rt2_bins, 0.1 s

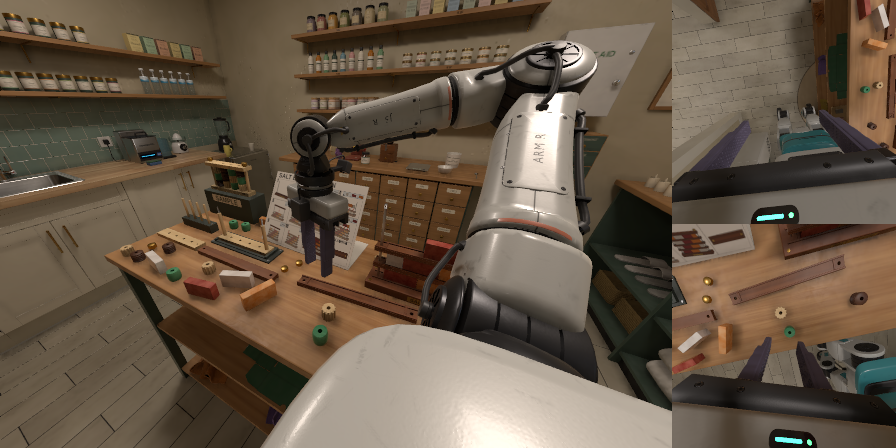R 320 -407 219, 1 0 -100, -93 37 -1, 47. L 361 85 492, 0 0 -100, 0 -100 0, 128. Base. Head -63 29. Camera 110 -81 526, 40 -78 -48, -89 -45 0

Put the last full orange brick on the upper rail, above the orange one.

0 128 128 128 128 128 128 162 128 128 128 128 128 128 0 149 128 128 128 128
